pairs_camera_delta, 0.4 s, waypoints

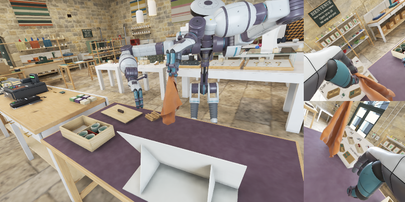R -75 24 981, 16 98 8, 11 6 -99, 45, tips 21 25 153, 30 91 155, 6 91 154. L 106 -139 751, -8 97 23, 73 -10 68, 0, tips 21 -52 154, 31 -67 155, 4 -62 155. Base. Camera 1421, -11 -91 -39

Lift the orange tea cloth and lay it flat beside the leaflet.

R: position x=+9 y=+8 z=+8 rotation rx=-3.9 ry=-3.6 rz=-1.8 grip=-1 thumb thumb_x=+0 thumb_y=+0 thumb_z=+0 middle middle_x=+0 middle_y=+0 middle_z=+0 | L: position x=+0 y=+1 z=+1 rotation rx=-0.1 ry=+0.0 rz=-0.4 grip=+1 thumb thumb_x=+3 thumb_y=-29 thumb_z=-12 index index_x=-2 index_y=+19 index_z=-9 middle middle_x=+3 middle_y=+10 middle_z=-6 | base forward=+0 left=+0 turn_left=+0.0
